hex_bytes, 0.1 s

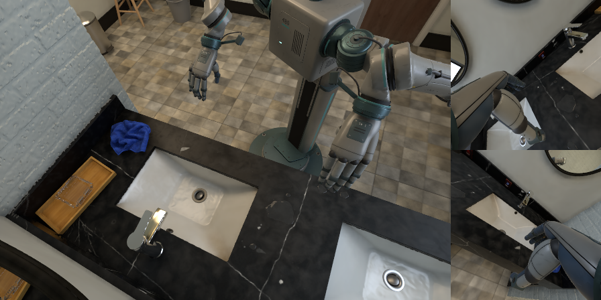R -111 612 609, -2 100 -2, -53 -3 -85, 77, tips 15 2 122, 21 93 122, 4 93 123, -12 93 120, -28 94 102. L 202 519 258, 0 100 0, 50 0 87, 93, tips 15 10 122, 21 -103 119, 4 -105 123, -13 -106 119, -28 -102 98. Camera 1643, -8 86 50, 100 9 0

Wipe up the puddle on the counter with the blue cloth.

71A8918737DB7F282E5388008008008008008008008537FF8007EF8088007D4816801800800800800800000800800800800800800800800800800800800800800800
